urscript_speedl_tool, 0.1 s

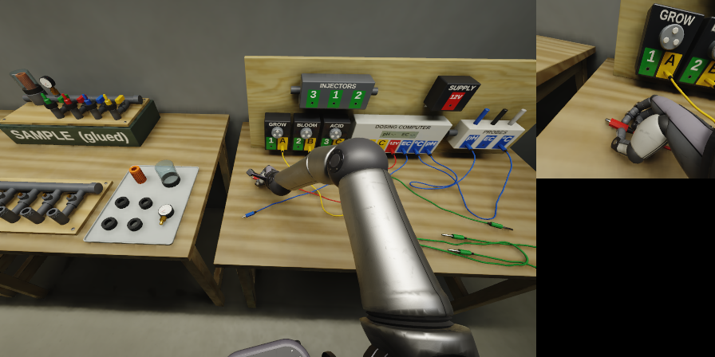R -37 603 538, -57 79 23, 36 -1 93, 2, tips 14 27 90, 16 47 91, 5 36 60, -8 34 53. Base. Head -12 48. Camera 603, 0 74 67, 100 0 0

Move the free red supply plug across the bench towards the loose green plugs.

speedl(in_tool([0.000, 0.000, 0.000, 0.00, 0.00, 0.00]), a=5)
rq_move(255)
set_thumb([0.000, -0.013, 0.005])
set_index([0.000, 0.000, 0.000])
set_middle([0.000, 0.000, -0.019])
set_ring([0.000, 0.000, 0.000])
set_base([0.000, 0.000, 0.00])
set_head([0.00, 0.00])
